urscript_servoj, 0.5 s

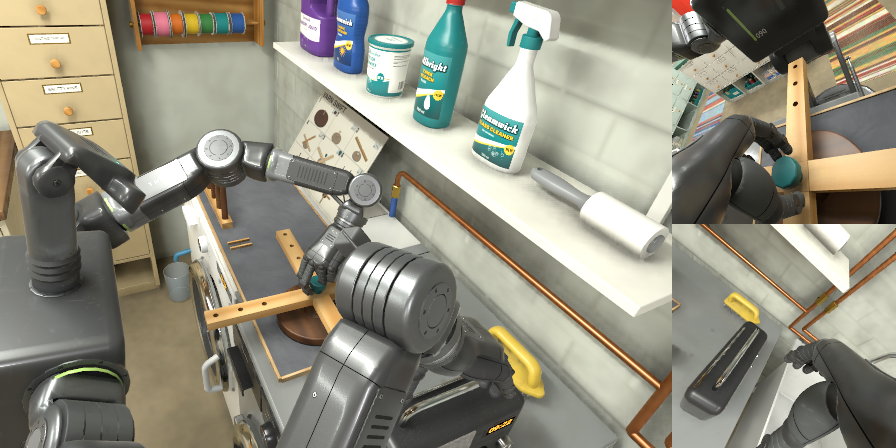R joints 151 68 -93 92 -84 101 -155, 439 -401 333, 0 0 -100, 100 0 0, 96, tips 15 -12 123, 21 106 124, 4 106 125, -13 107 122, -28 104 102. L joints 122 6 -119 54 156 -102 -117, 501 32 110, 0 2 -100, 94 35 1, 44, tips 15 -17 124, 24 -77 126, 6 -76 125, -10 -41 59, -21 -40 53. Torso joints 184. Base. Camera 167 -611 762, 41 72 -57, 89 -44 8
servoj([2.6395, 1.1840, -1.6257, 1.6074, -1.4648, 1.7553, -2.7114]) # right
rq_move(0) # right
set_thumb([0.015, -0.012, 0.123]) # right
set_index([0.021, 0.106, 0.124]) # right
set_middle([0.004, 0.106, 0.125]) # right
set_ring([-0.013, 0.107, 0.122]) # right
set_little([-0.028, 0.104, 0.102]) # right
servoj([2.1380, 0.0969, -2.0779, 0.9401, 2.7262, -1.7865, -2.0408]) # left
rq_move(137) # left
set_thumb([0.015, -0.017, 0.124]) # left
set_index([0.024, -0.077, 0.126]) # left
set_middle([0.006, -0.076, 0.125]) # left
set_ring([-0.010, -0.041, 0.059]) # left
set_little([-0.021, -0.040, 0.053]) # left
set_torso([0.184])
set_base([0.000, 0.000, 0.0000])

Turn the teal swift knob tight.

servoj([2.6504, 1.1866, -1.6374, 1.6060, -1.4617, 1.7529, -2.7152]) # right
servoj([2.1318, 0.5068, -1.8493, 1.4947, 2.4119, -1.0812, -0.8906]) # left
set_thumb([0.015, -0.016, 0.124]) # left
set_index([0.024, -0.076, 0.125]) # left
set_ring([-0.010, -0.040, 0.065]) # left
set_little([-0.022, -0.040, 0.057]) # left
set_base([0.000, 0.000, -0.0001])
